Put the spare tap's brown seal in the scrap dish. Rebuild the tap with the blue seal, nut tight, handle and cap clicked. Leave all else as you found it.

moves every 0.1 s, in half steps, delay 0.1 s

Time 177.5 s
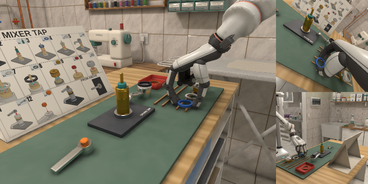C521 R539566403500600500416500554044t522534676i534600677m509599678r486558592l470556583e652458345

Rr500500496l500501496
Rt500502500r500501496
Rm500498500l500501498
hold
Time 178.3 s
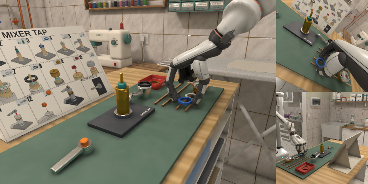C521 R539562403500600500416500554042t522535677i534599678m509598678r486558586l470557578e653458345

R490436498
R478434493i500499500m500498500
R461438486500500500500t500503499
R439440479i500498500m500497500
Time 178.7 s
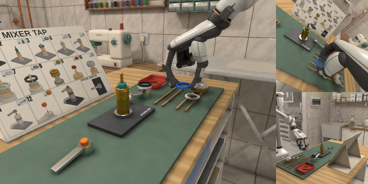C521 R535548402500600500416500554041t522535677i534598678m509597678r486558586l470557578e656458344

R423442472
R419444470
R417444470
R415446470
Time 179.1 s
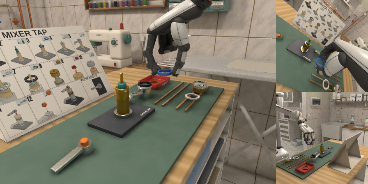C521 R518535395501600500416500554040t522536676i534597678m509596678r486558586l470557578e647457348

R411458470
R410474467
R414492468
R425510472
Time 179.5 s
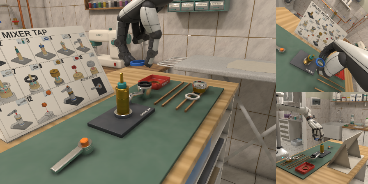C521 R498528388501600500416501554040t522536676i534597678m509596678r486558586l470557578e631459352

R449530481
R478550491
R496554498
R504546500
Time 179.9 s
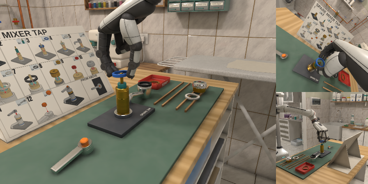C521 R488536385501600500416501554040t522536676i534597678m509596678r486558586l470557578e620462353

R504530500
R504512500
hold
hold
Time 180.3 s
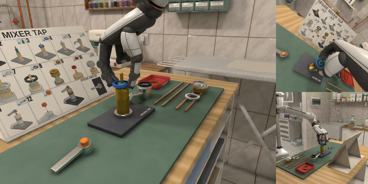C521 R488542385500600500416500554042t522534676i534598678m509597678r486558586l470557578e619462353

hold
hold
hold
R504498500
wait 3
R502498506490500496500t501511499i499497499m500494498l500500499
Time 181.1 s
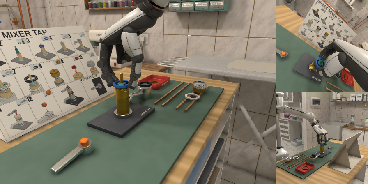C521 R488542385500600500416500554045t522532677i534599678m509598679r486558586l470557578e620462353

R499498510480500493500t501515498i499495499m500492497r499501497l500501498
R499500512478500493500t501517497i499494499r499501496l501501497
R500502508480500495500l501501497
Rt501515497r500501496l500501497
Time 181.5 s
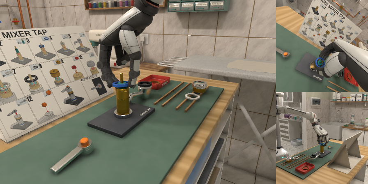C521 R488542386505599487416511553044t522533677i534599678m509598678r486559584l469558576e616463355

R502500500l500501497
R504500498500500500500
R504500498t500515497r500502498
R504500496
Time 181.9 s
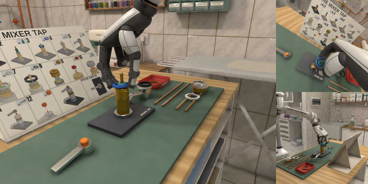C521 R488543386506599484416513553044t522533677i534599678m509598678r486560580l469559573e615464356

R504498496502500502500
R504498496508500502500
R504500496514500505500
R504502494516502505500
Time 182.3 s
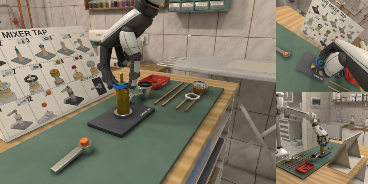C521 R488543385504599488416510553044t522533677i534599678m509598678r486561579l469559572e616463356

R506502494516500505500
R504502496514498505500
R502502498510500504500
R502500498506500502500
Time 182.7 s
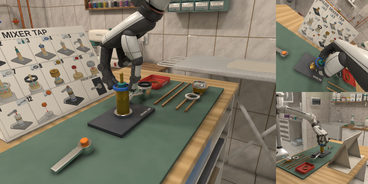C521 R488544385501600498416501554044t522533677i534599678m509598678r486561579l469559572e619462353

hold
hold
hold
R504516502
R504532502
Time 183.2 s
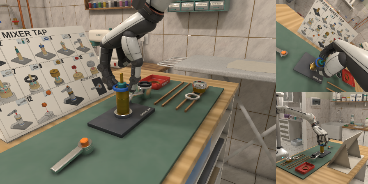C521 R488544385500600500416500554044t522533677i534599678m509598678r486561579l469559572e619462353

R502544502
R502544500
R504546500
R502548500
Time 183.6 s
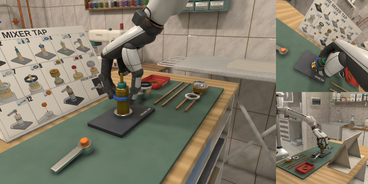C521 R488553385500600500416500554044t522533677i534599678m509598678r486561579l469559572e617463353

R502536500
R502524500
R504512500
hold
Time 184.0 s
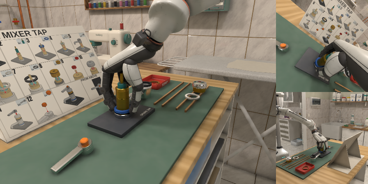C521 R488561385500600500416500554044t522533677i534599678m509598678r486561579l469559572e615463354

hold
Rt500508499i500497499m500496499
Rt500499500i500499500m500499500
Ri500501500m500501500
Rt500498500i500502500m500502500
Rt500498500i500503500m500502500
Rt500498500i500503500m500503500
Rt500497500i500504500m500505500r500498505l501498504
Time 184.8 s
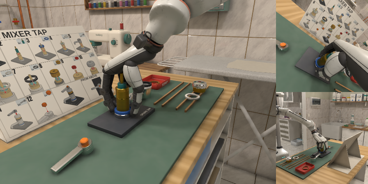C521 R488562385500600500416500554049t522530677i534601678m509600678r486561579l469559572e615463354

Rl500498504
Rt500499500r500497510l501498508
Rr500499506l501499506
Rr500500505l500500504
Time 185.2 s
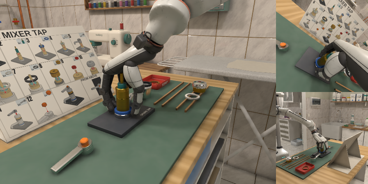C521 R488562385500600500416500554056t522528677i534605678m509605678r486559585l469557577e615463354

Rr500500503l500500502
Rr500500503l500500503
Rl501500502
Rr500499502l501500502
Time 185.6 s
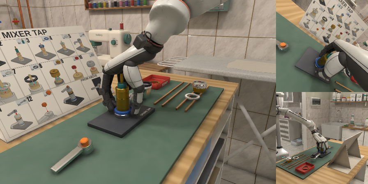C521 R488562385500600500416500554056t522528677i534605678m509605678r486558592l469556583e615463354

R502488500t500498500i500502500m500502500l501499501
R502472500
R502448500
R502428500
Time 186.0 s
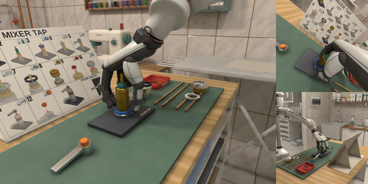C521 R488558385500600500416500554059t522526677i534607678m509607678r486557593l470555584e616463354

R502416500
R502414500
R504414502
R506412502
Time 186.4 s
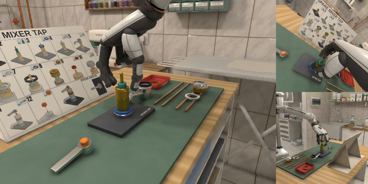C521 R488540385500600500416500554060t522526677i534607678m509607678r486557593l470555584e620462353

R523432513
R555466531
R578498544
R586516548
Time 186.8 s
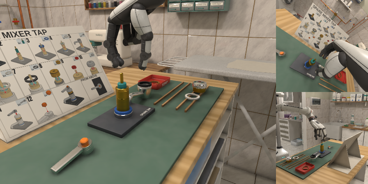C521 R496529390500600500416500554060t522526677i534607678m509607678r486557593l470555584e626460352

R588526548
R588530548
R586528548
R588528550
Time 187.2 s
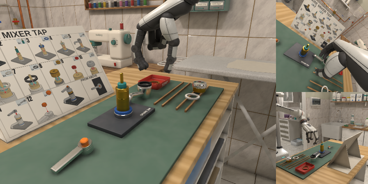C521 R515535400499600500416499554060t522526677i534607678m509607678r486557593l470555584e641458350

R588528548
R590528549
R586528548
R586530550500502498500
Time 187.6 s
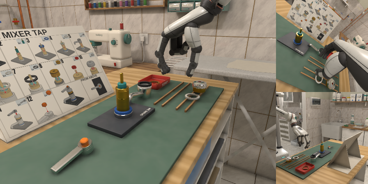C521 R534541411499600500416499554060t522526677i534607678m509607678r486557593l470555584e651458345

R572540542
R553556529
R531562516
R514550507
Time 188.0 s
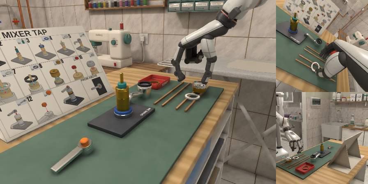C521 R548552419499600499416500554060t522526677i534607678m509607678r486557593l470555584e655458341

R504530502
hold
hold
hold
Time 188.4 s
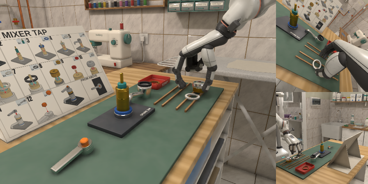C521 R549558419500600500416500554060t522526677i534607678m509607678r486557593l470555584e653458343

hold
hold
R500500500
hold
R500500500
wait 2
R502512500
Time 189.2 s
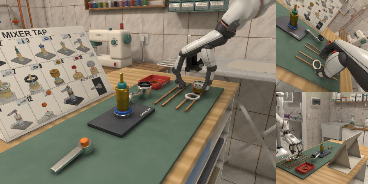C521 R549558419500600500416500554060t522526677i534607678m509607678r486557593l470555584e653458343

R502524498
R502528498
R500526500
R500524500
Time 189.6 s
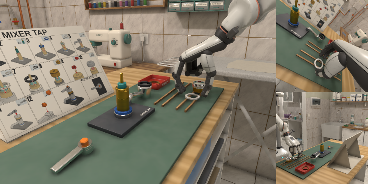C521 R549563419500600500416500554060t522526677i534607678m509607678r486557593l470555584e652458344

R502518500
R502510500
R502502500
hold
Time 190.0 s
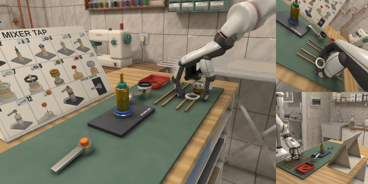C521 R549566419500600500416500554060t522526677i534607678m509607678r486557593l470555584e650458345

Rm499500500
Rt500504500i500496500m499496500
Rt500507500i500494500m500494500
Ri500494500
Rt499505500i500494500m500494500
